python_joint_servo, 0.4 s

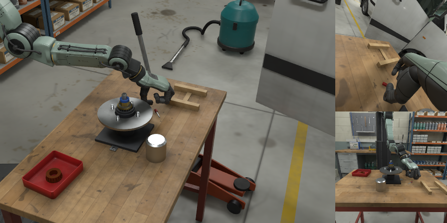R joints 11 24 68 17 -55 -27, 743 -63 38, 6 2 -100, 98 17 6, 16, tips 22 32 129, 23 82 130, 8 53 90, -14 49 79. Torso joints 729. Base. Camera 681 -1312 898, 7 81 -58, 100 -6 4
arm.servo_j([0.199, 0.421, 1.179, 0.301, -0.951, -0.464])
arm.gripper.move(0.016)
arm.move_thumb(0.022, 0.032, 0.129)
arm.move_index(0.023, 0.082, 0.130)
arm.move_middle(0.008, 0.053, 0.090)
arm.move_ring(-0.014, 0.049, 0.079)
torso.move(0.729)
base.move(0.000, 0.000, 0.000)

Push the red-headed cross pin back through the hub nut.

arm.servo_j([0.196, 0.420, 1.122, 0.314, -0.888, -0.482])
arm.gripper.move(0.014)
arm.move_thumb(0.022, 0.034, 0.129)
arm.move_index(0.023, 0.078, 0.130)
arm.move_middle(0.008, 0.052, 0.090)
arm.move_ring(-0.014, 0.048, 0.079)
